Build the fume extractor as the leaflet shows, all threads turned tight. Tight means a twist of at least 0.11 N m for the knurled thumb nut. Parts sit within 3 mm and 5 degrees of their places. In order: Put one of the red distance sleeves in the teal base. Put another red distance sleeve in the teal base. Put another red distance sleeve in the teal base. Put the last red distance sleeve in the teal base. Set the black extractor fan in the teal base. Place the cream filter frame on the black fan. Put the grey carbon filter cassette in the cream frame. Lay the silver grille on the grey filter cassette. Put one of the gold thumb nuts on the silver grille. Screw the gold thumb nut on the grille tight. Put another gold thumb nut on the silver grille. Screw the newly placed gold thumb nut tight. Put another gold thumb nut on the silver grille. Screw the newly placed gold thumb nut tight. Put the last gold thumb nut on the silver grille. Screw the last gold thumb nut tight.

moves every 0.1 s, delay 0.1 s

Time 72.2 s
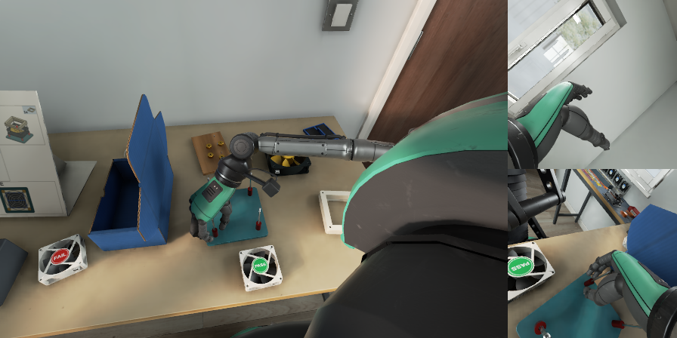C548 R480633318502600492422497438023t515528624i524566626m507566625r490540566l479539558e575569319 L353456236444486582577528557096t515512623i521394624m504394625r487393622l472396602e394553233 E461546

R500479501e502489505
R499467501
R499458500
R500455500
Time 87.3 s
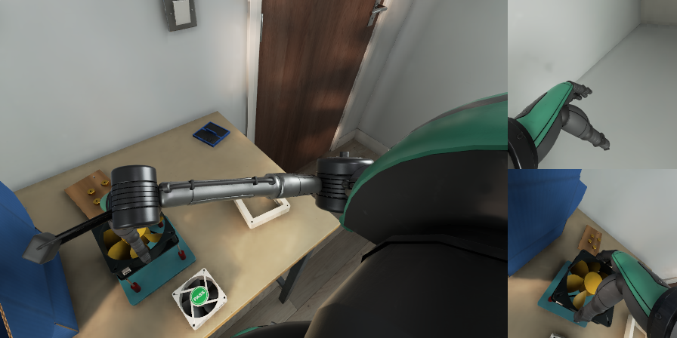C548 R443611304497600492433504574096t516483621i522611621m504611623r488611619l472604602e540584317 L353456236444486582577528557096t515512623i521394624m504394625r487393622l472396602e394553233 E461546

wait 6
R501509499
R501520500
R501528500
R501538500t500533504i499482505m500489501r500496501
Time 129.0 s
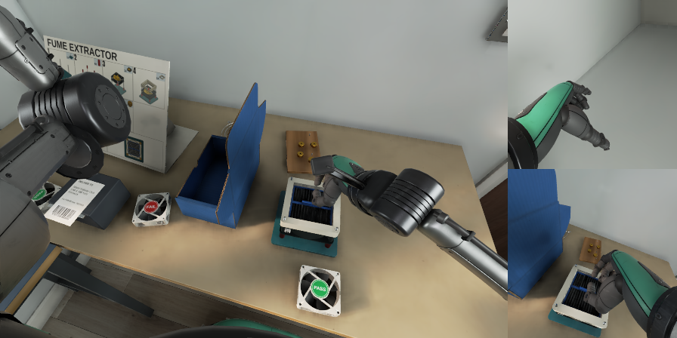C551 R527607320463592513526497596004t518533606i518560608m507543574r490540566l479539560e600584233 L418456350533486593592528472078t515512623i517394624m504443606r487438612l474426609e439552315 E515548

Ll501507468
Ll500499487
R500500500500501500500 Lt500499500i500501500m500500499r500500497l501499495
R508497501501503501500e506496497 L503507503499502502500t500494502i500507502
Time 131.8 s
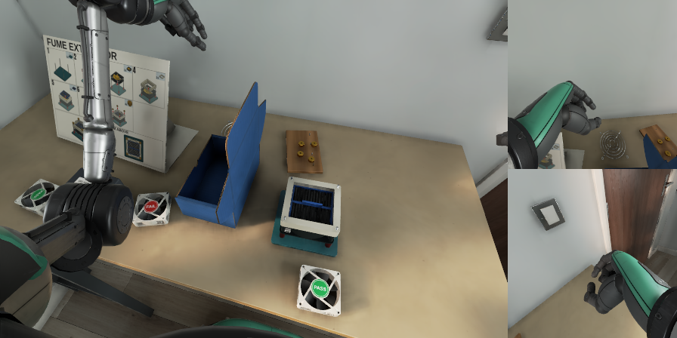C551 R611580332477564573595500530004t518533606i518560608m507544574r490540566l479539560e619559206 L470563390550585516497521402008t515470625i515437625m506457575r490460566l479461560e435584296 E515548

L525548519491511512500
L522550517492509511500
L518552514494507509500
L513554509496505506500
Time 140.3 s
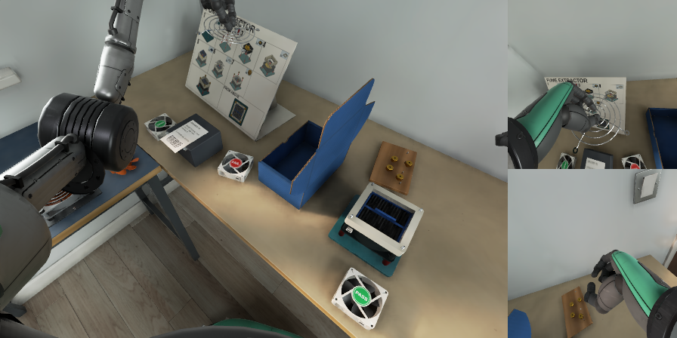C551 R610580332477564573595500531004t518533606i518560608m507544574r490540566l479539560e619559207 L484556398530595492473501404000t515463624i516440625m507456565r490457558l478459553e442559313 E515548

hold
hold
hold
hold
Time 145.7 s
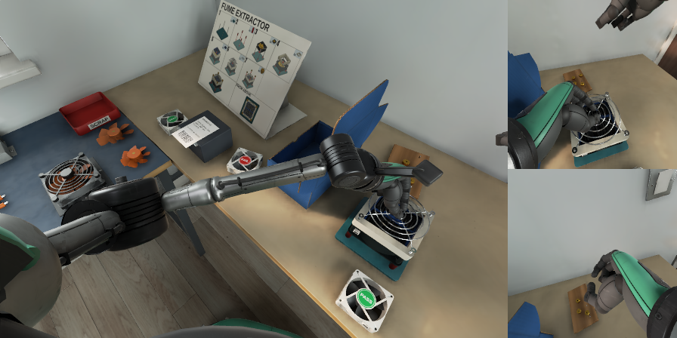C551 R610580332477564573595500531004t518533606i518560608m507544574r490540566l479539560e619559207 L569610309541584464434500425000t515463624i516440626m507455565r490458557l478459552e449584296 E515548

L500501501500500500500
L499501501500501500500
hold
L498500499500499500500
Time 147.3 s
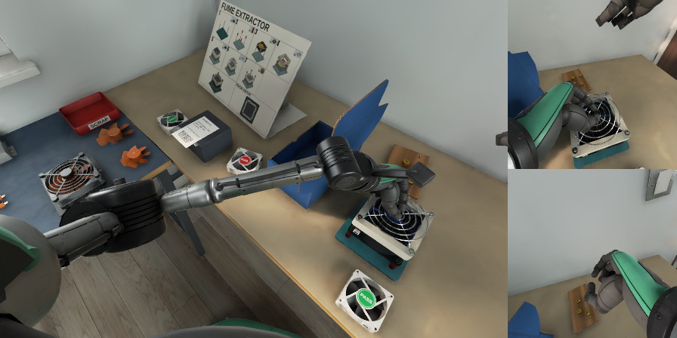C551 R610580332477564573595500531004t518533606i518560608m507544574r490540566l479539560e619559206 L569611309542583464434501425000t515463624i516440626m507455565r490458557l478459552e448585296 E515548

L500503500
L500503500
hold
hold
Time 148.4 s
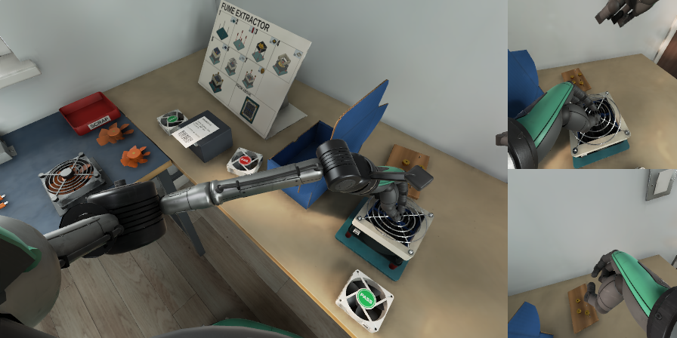C551 R610580332477564573595500531004t518533606i518560608m507544574r490540566l479539560e619559206 L569612309542583464434501425001t515463624i516440625m506455566r490458558l478459553e448585295 E515548

Lt500506501m500500502
Lt499505501i499498500m500500502r500501503l501501504
Lr500500502
Lt500500501m500500502r500500501
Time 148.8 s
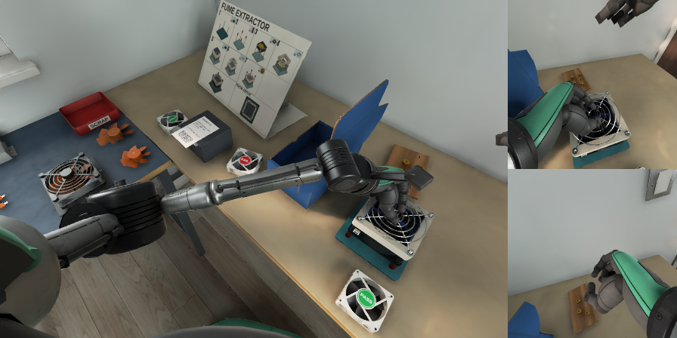C551 R610580332477564573595500531004t518533606i518560608m507544574r490540566l479539560e619559206 L569612309542583464434501425008t515470624i515437625m506456571r490460565l479461559e448585295 E515548

Lt500499500m500500502
hold
L499496500m500500502
L499488500
L500480500
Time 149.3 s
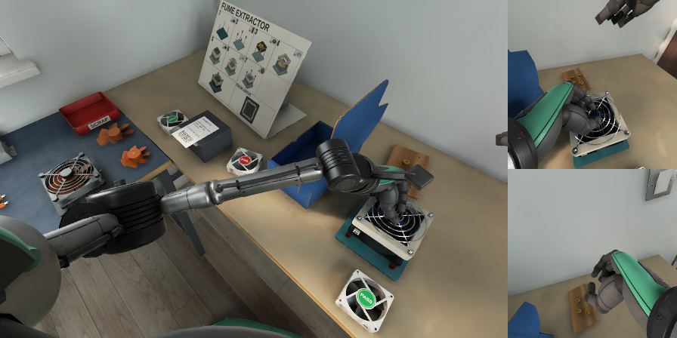C551 R610580332477564573595500531004t518533606i518560608m507544574r490540566l479539560e619559206 L568611309542584464434501425007t515469625i515437625m507456574r490460566l479461560e448585295 E515548

L501476500
L500477499
L500480499
L500486500
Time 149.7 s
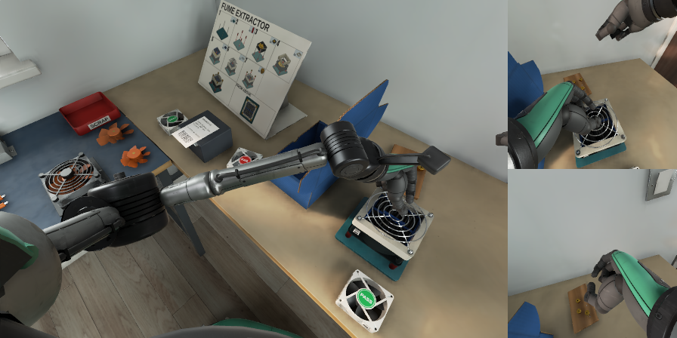C551 R610580332477564573595500531004t518533606i518560608m507544574r490540566l479539560e619559206 L568602309542583464434501425007t515469625i515437625m507456574r490460566l479461560e449583297 E515548

L500494500
hold
hold
R500499500 L500499500
R500494500e493512500 L500495500e501498496
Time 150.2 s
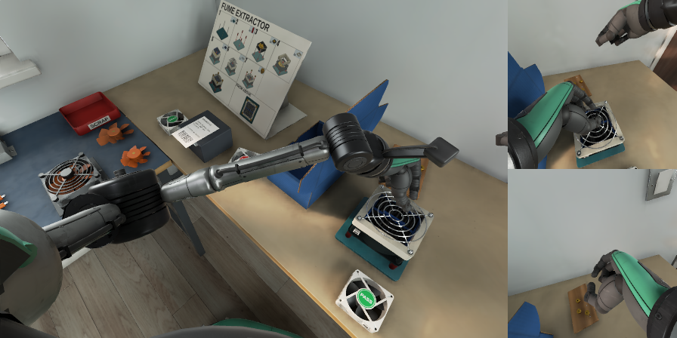C551 R610580332477564573595500531004t518533606i518560608m507544574r490540566l479539560e619559206 L569600309542583464434501425007t515469625i515437625m507456574r490460566l479461560e450582298 E515548

R500486500e483522501 L500486500e503495489
R499478499e476523502 L499478500e505489485
R499473499e474517505 L499473499e506485485
R499472499e474512508 L499473499e506484486
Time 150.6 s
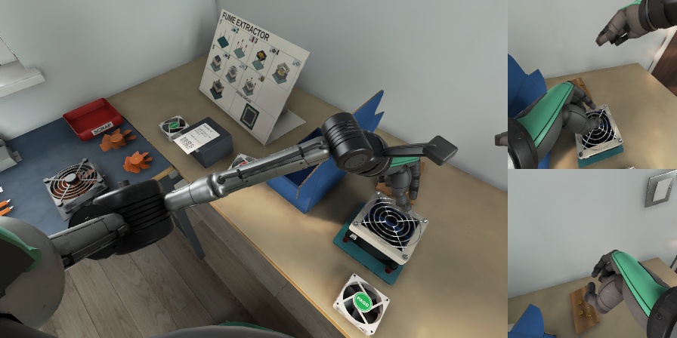C550 R611579333476564573595500531004t518533606i518560608m507544574r490540566l479539560e614571209 L569599311542583464434501425007t515469625i515437625m507456574r490460566l479461560e451586296 E515548

R500476500e476507508 L500476500e505483488
R500480501e477503507 L500479501e504483489
R500481501e475502508 L500480500e504483489
R500484500e471503509 L500483499e504484487
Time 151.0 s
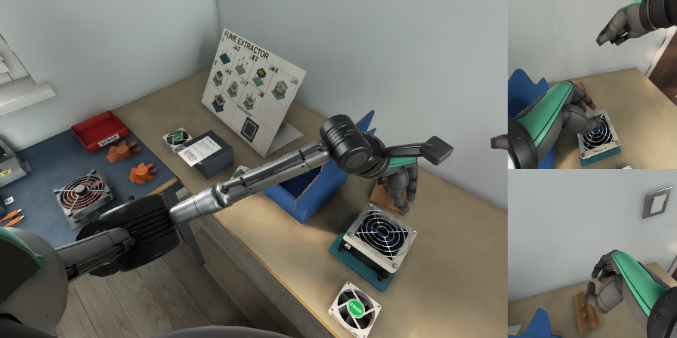C549 R611580335476564573595500531004t518533606i518560608m507544574r490540566l479539560e604585214 L569599313542584464434501425007t515469625i515437625m507456574r490460566l479461560e454589294 E515548

R500491500e470507509 L500491499e504490487
Re478509507 Le503498491
L500502500
hold
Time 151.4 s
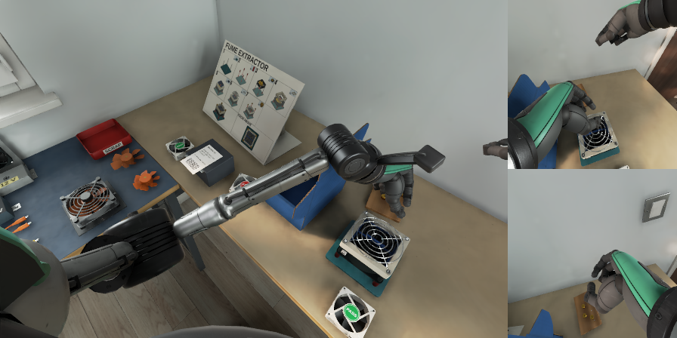C548 R612583336476564573595500531004t518533606i518560608m507544574r490540566l479539560e594593218 L570602314542583464434501425007t515469625i515437625m507456574r490460566l479461560e456591290 E515548

hold
hold
Rt500499502i499502503m499500501
Rt500492509i498512512m499501513
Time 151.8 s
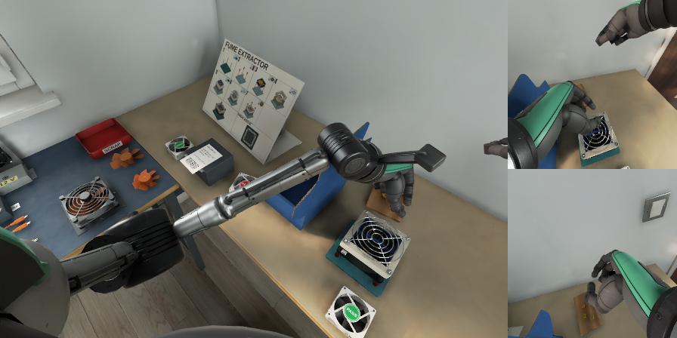C548 R612582336477564573595500531004t518533606i518561608m507543574r490540566l479539560e593593218 L570602314542583464434501425007t515469625i515437625m507456574r490460566l479461560e456591290 E515548

Rt500477517i500527517m498517536
Rt499465515i505535512m499540546
Rt498466507i505528504m499554533
Rt498478500i505517499m502542514
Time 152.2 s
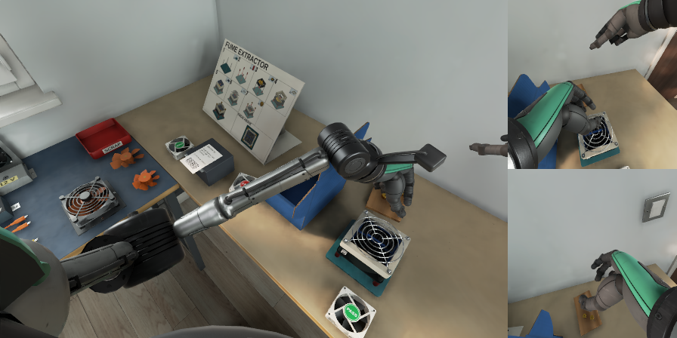C548 R612582336477564573595500531064t517504624i520594626m504570620r490540566l479539560e593593218 L570602314542583464434501425007t515469625i515437625m507456574r490460566l479461560e456591290 E515548

Rm502526502
Rt499496499
hold
Ri501501500
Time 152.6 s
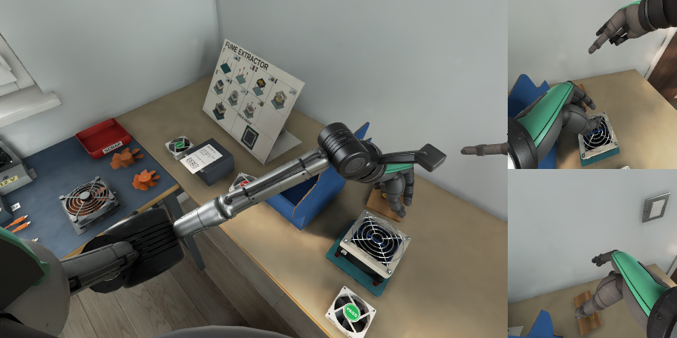C548 R612582336477564573595500531096t515488623i523605625m506606626r490540566l479539560e594593218 L570602314542583464434501425007t515469625i515437625m507456574r490460566l479461560e456591290 E515548

Rt500504501i501499500m500500499
Rt500511502i500493501m500494500 L502493503e501493508
Rt500512501i500488501m500488500 L506482509e503484518
R498507503498496498500t500513500i500487500m500488500 L510470516e511478522
R496518507495491494500t500510500i500489500m500488500 L514460521
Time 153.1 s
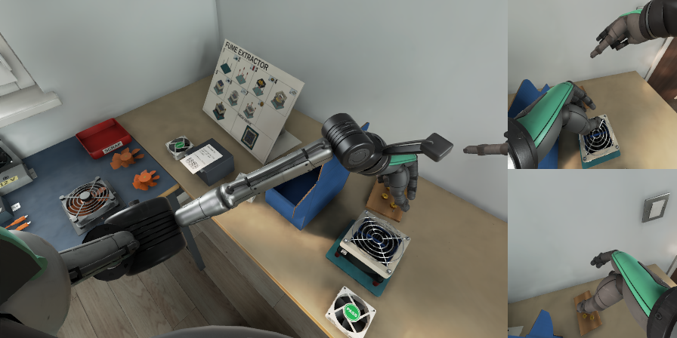C548 R612582336476564573595500531082t515499625i524595626m506597625r490540566l479539560e594593219 L571597316542584464434501425007t515469625i515437625m507456574r490460566l479461560e457588293 E515548

R494531513492484489500t500511500i500489500m500488500 L512454526500498500500e520472520
R491542517489477486500t500513500i500488500m500488500 L506453529500496499500e510467524
R489549519488473484500t500512500i500489500m500488500 L490461532500492498500e492474522
R488552520487472482500t500510500i500488500m500488500 L471473532500487497500e472484519
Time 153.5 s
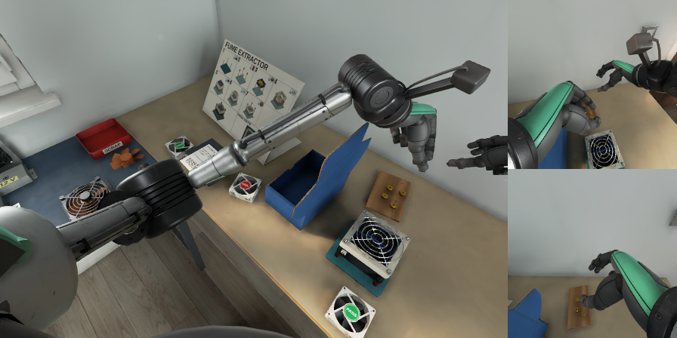C548 R608597341471577557583491555052t515514625i524580626m506582625r490540566l479539560e598590218 L575580327543583466436501423007t515469624i515437625m507456574r490460566l479461560e463577302 E515548

R487552521487472482500t500509500i500489500m500488500 L456486531500484496500e459498510
R486552521487472482500t500508500i500494500m500495500 L449494527500483496500e459512498
R487552521487472482500t500503500i500496500m500495500 L447499525500482496500
R486553520487472482500m500499500 L448501524500482496500
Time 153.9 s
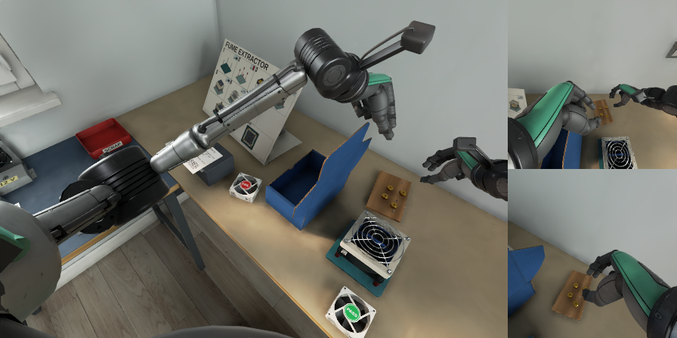C548 R604619349475592530552487584029t515525625i524568626m506570625r490540566l479539560e604584226 L558574340554581477456504410007t515469624i515437625m507456574r490460566l479461560e450574306 E515548

R487552520487472482500t500504499i500496499m500496499r500500499l500500499 L448501525500482496500
R486550520488473482500t500502500i500500499m500498500r500501500l500499500 L448501525500482496500
R487542518490477485500t500505499i500498499m500497499r500500499 L448501525499482496500
R489532513492483489500t500499500i500502500m500500501r500500501 L448500525499483497500
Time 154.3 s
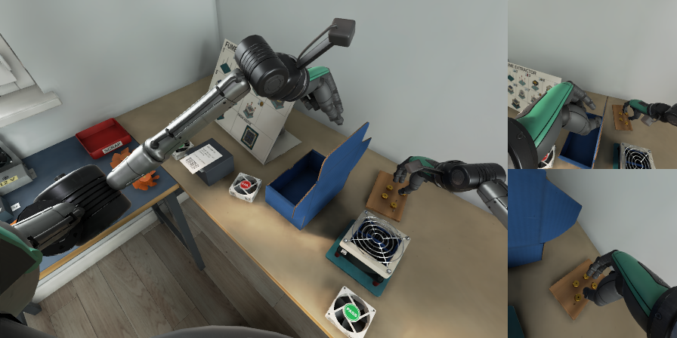C548 R599641356492599506513495599024t515527624i524566625m506567625r490540566l479539559e600582243 L537574351563577492481506402007t515469624i515437625m507456574r490460566l479461560e434580301 E515548

R494519507495489493500t500499500i500501501 L448500524500483497500
R497507503 L449500523500482497500
Rl500501500 L449501523500482496500e471500485
Rm500500499 L450500524500482496500e473498486
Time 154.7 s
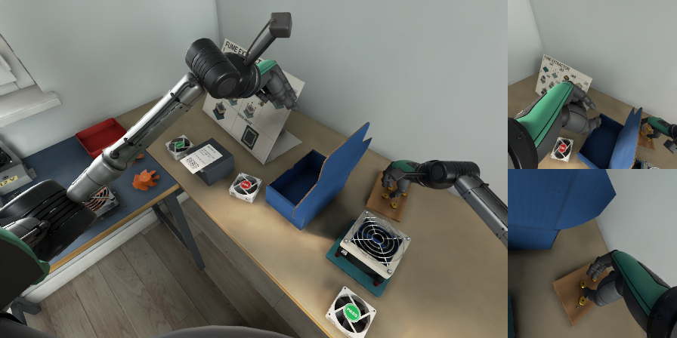C548 R597648359500600499500501600025t515527624i524567626m506567626r490540566l479538560e595581252 L516574361567574508506506400007t515469624i515437625m507456574r490460566l479461560e421582295 E515548

L449500525500482496500
L449500525500482497500
L449501525500482497500
L450501524500482496500
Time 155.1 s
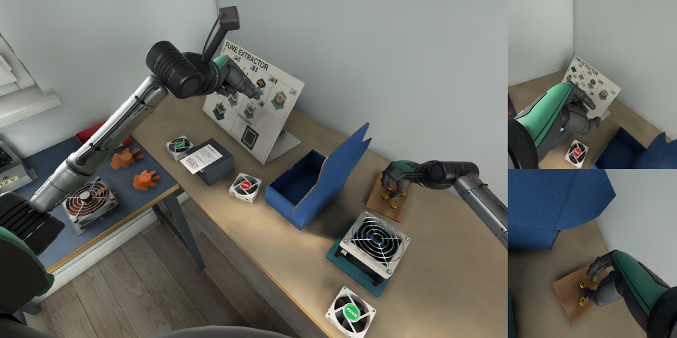C548 R597648359500600500500500600025t515527624i524567626m506567625r490540566l479539560e595581253 L495574373567570525531505405007t515469624i515437625m507456574r490460566l479461560e411581290 E515548

L450501524500482496500e486498491
L450500524500482496500e488497493
L450505521500483497500e489499490
L451513515500484497500e489502485
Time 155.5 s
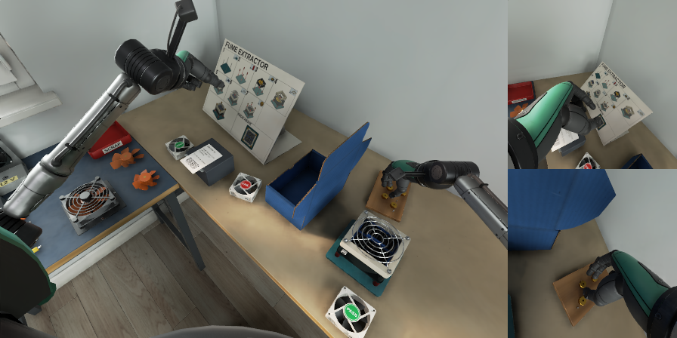C548 R597647359500600500500500600025t515527624i524567626m506567625r490540566l479539560e595581253 L474574383562566542554502416007t515469624i515437625m507456574r490460566l479461560e405580286 E515548

L457526504500487498500e486505476
L465537491500492499500e483507468
L474543481500496499500e483507462
L481545477e486507462
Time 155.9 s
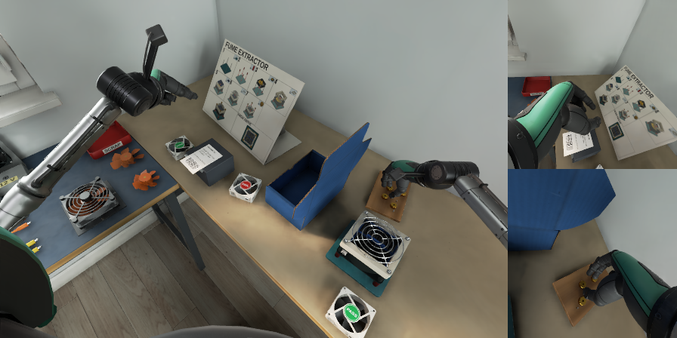C548 R597648359500600500500500600025t515527624i524567626m506567625r490540566l479539560e595581252 L457586384557565551566500425007t515469624i515437625m507456574r490460566l479461560e399582276 E515548

L486538479e490505468
L490529484e494503476
L495517491e497501486
L498507497
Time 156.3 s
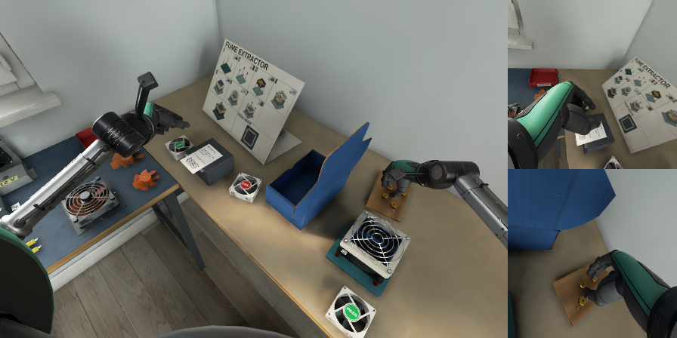C548 R597647359500600500500500600025t515527624i524567626m506567625r490540566l479539560e595581253 L451601376557564551567499426007t515469624i515437625m507456574r490460566l479461560e395584263 E515548

hold
L500500500
hold
hold
R500509500
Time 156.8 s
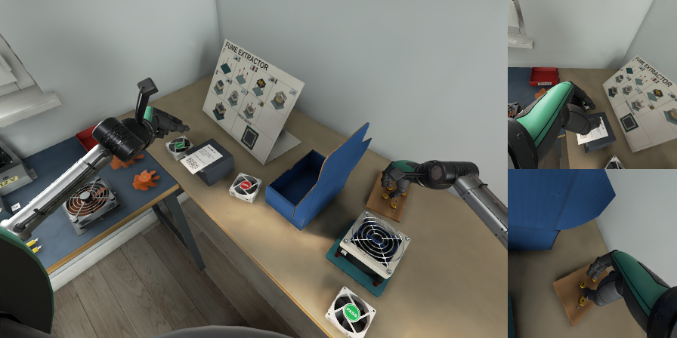C548 R597648359500600500500500600025t515527624i524567626m506567625r490540566l479539560e594581253 L451602376557564551567499426007t515469624i515437625m507456574r490460566l479461560e394584262 E515548

R500517500
R499521500
R499518501
R500511500
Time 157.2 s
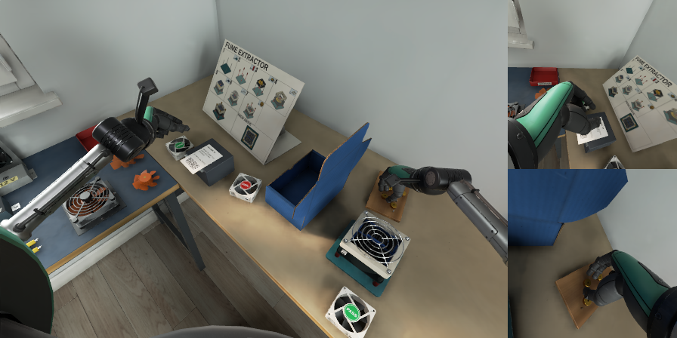C548 R597654359499600500500500600025t515527624i524567626m506567625r490540566l479539560e592582254 L451602376557564551567499426007t515469624i515437625m507456574r490460566l479461560e394584262 E515548

R500503500
hold
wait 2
Rt500505500i500494500m500496500
R500499500500500501500
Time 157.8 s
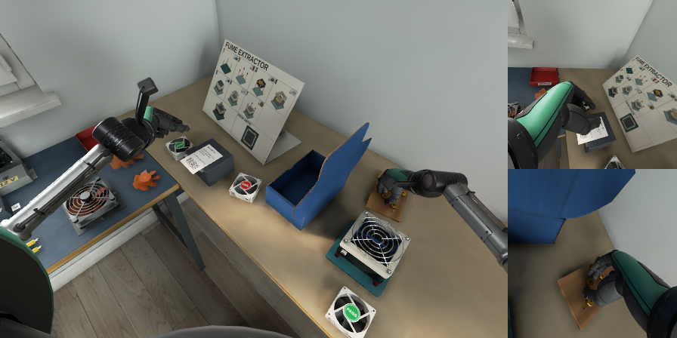C548 R597656359500600500500500600024t515527624i524566626m506567625r490540566l479539560e591582255 L451602376557564551567499426007t515469624i515437625m507456574r490460566l479461560e394584262 E515548

Ri500494499m500496500
Rt500504500i500494499m500496500
Rt500504500i500495500m500496500
Rt500499500m500496500
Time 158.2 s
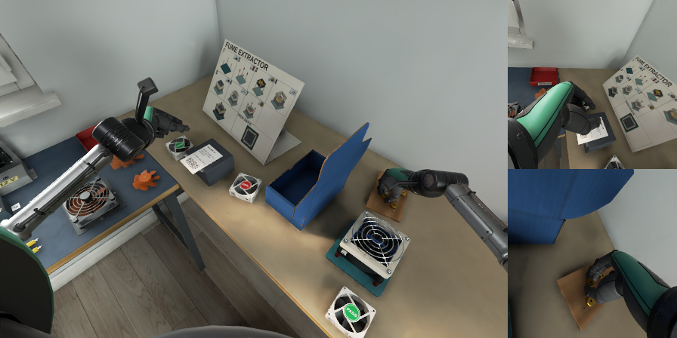C548 R597656359499600500500500600013t515532624i524558625m506562625r490540566l479539560e591582255 L451602376557564551567499426007t515469624i515437625m507456574r490460566l479461560e394584262 E515548

Rt500503499i499500500m500499500r500500499
Rt500508498i499499499m500498499r500500498l500500498
Rt501513496i499497498m500497498r500500497l501500497
Rm500496498r500500497
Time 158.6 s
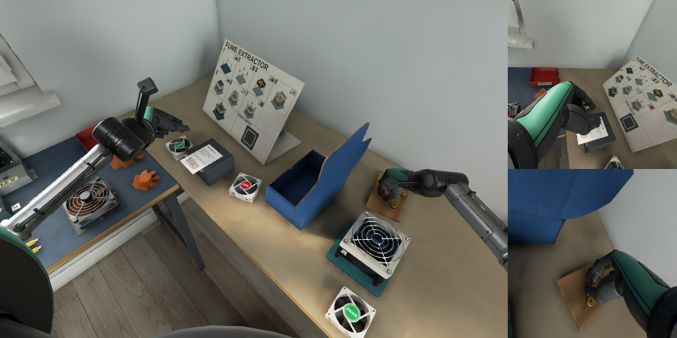C548 R597656359499600500500500600011t515533624i523558625m506561625r490540565l478539559e591582255 L451602376557564551567499426007t515469624i515437625m507456574r490460566l479461560e394584262 E515548

Rt501511497i499494498m500494497r500500497l501501497
R500500500r500500497
R500498500m499493497r500500497l500500498
R500489500r500500497l500500498
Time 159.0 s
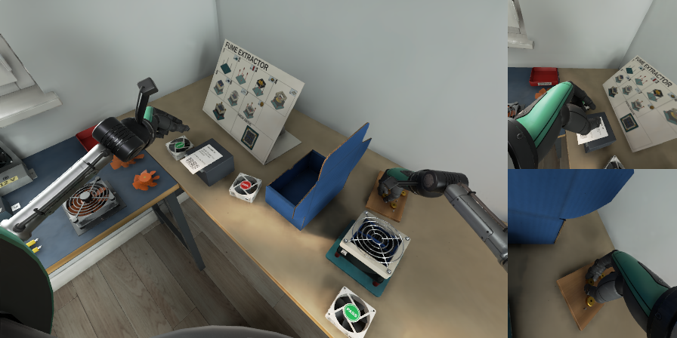C548 R597656359499600500500500600010t515534624i523557625m507561625r490540561l479540555e591582255 L451602376557564551567499426007t515469624i515437625m507456574r490460566l479461560e394584262 E515548

R500479498500498500500
R499475491500490500500i499496499m500494498r500501497l500501498
R497476482500481500500
R495479471500469500500
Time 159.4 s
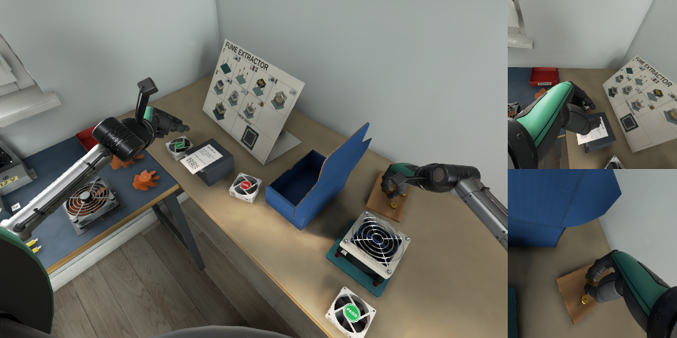C548 R597648356499600500491500600010t516534624i523557625m506561625r490541558l479541553e595581252 L451602376557564551567499426007t515469624i515437625m507456574r490460566l479461560e395584262 E515548

R493481464500461500500t500510497i499495498r499501499l500501498
R493482460500456501500
R492482459500455501500
R492481459500454501500r500502499
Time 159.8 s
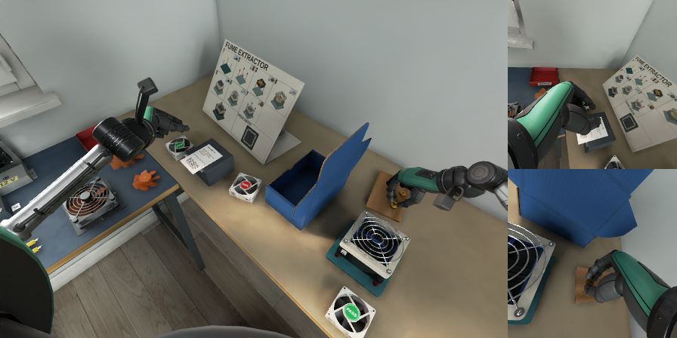C548 R594640342500600500441500581010t515534624i523557625m506561625r490542557l478542551e603578243 L451602376557564551567499426007t515469624i515437625m507456574r490460566l479461560e394584262 E515548

R491481458499454501500
R492481459499455501500
R492482460499457501500
R493485465499462501500
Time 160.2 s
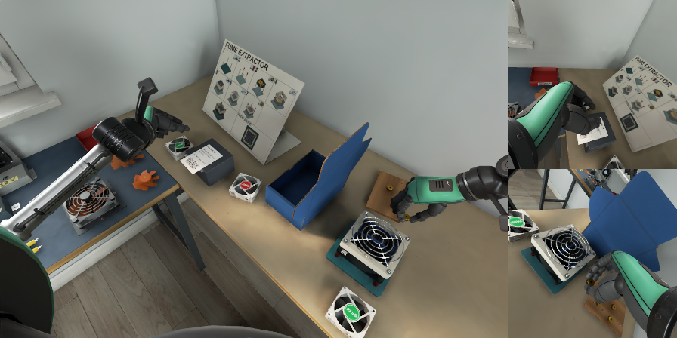C548 R590633325500600500405500530010t515534624i523557625m506561625r490543556l478542551e607575239 L451602376557564551567499426007t515469624i515437625m507456574r490460566l479461560e394584262 E515548

R495489472499469501500
R497498482499479501500
R498506491499489500500
R499507497
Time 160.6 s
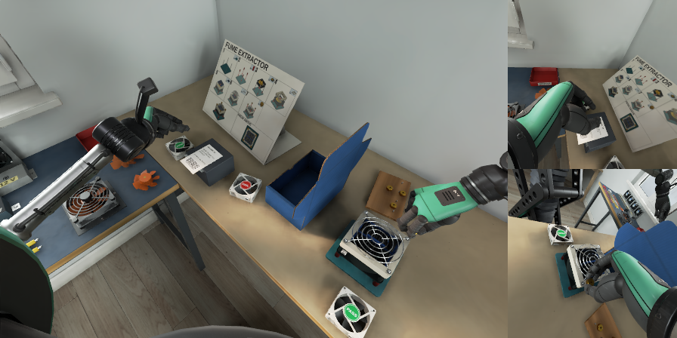C548 R589630315499600500400499492010t515534624i523557625m506561625r490543556l478542551e609573239 L451602376557564551567499426007t515469624i515437625m507456574r490460566l479461560e394584262 E515548

R500503499500499500500
hold
hold
hold
R500501500
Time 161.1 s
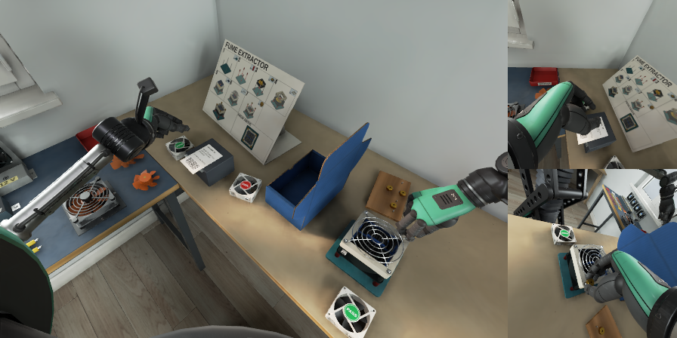C548 R588631315499600500400499490010t515534624i523557625m506561625r490543556l478542551e609573239 L451602376557564551567499426007t515469624i515437625m507456574r490460566l479461560e394584262 E515548

R500502499
R501503499
R501503500
R500502500
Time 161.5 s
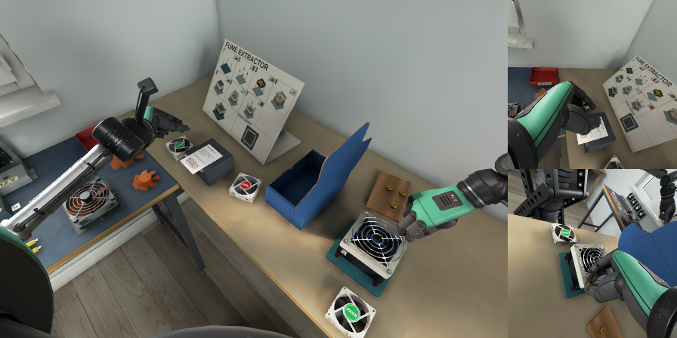C548 R589632314499600500400499491010t515534624i523557625m506561625r490543556l478542551e609573239 L451602376557564551567499426007t515469624i515437625m507456574r490460566l479461560e394584262 E515548

R499502500
hold
R500502499500504500500
R500501499500525500500
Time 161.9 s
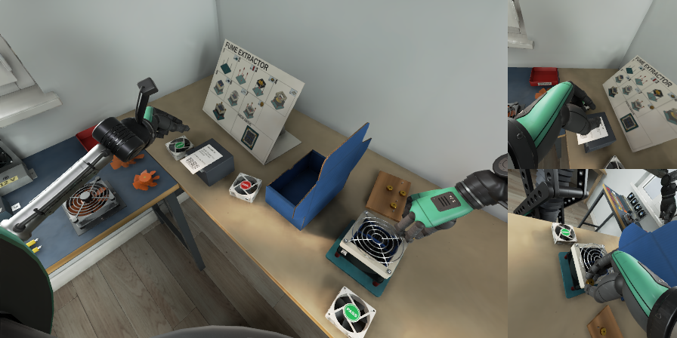C548 R588633314499600500400499491010t515534624i523557625m506561625r490543556l478542551e608574239 L451602376557564551567499426007t515469624i515437625m507456574r490460566l479461560e395584262 E515548

R499501499500547500500e515495457
R499500499500559500500
R499500499500560500500
R500500500501556500500
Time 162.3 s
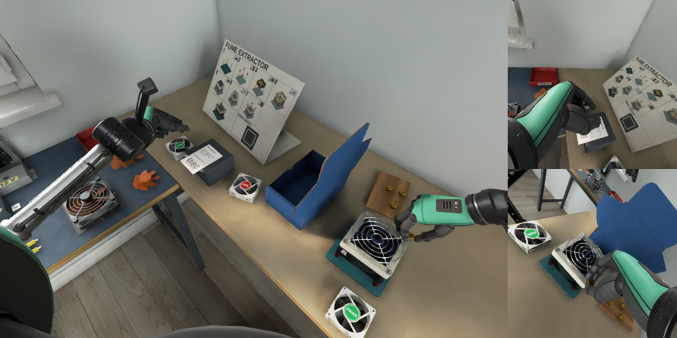C548 R588634314500600499415500553010t514535624i523557625m506562625r490543556l478542551e613572226 L451602376557564551567499426007t515469624i515437625m507456574r490460566l479461560e395584262 E515548

R499500501501552501500i500496499m500492497e503495468
R498500501501550501500e487520472
R498500501500550500500e473538477
R500500501500553499500
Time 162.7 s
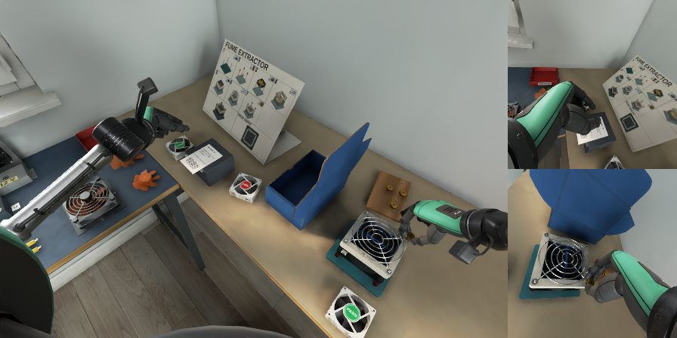C548 R587633314498600500472500596009t514534624i524556625m506561625r490543556l478542551e614571211 L451602376557564551567499426007t515469624i515437625m507456574r490460566l479461560e394584262 E515548

R500500501500557499500
R500501501500561499500
R501500501500563499500
R501500502500564499500
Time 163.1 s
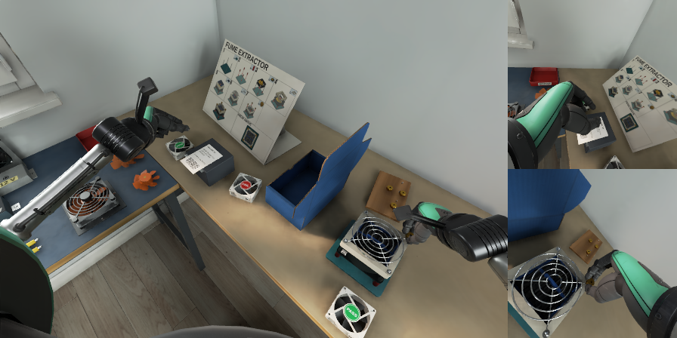C548 R588634315498600500550501586009t514534624i524556625m506561625r490543556l478542551e598589209 L451602376557564551567499426007t515469624i515437625m507456574r490460566l479461560e395584262 E515548

R502500501499564499500
R501500501499561499500
R500500501499541499500e470508536
R500500500499517499500
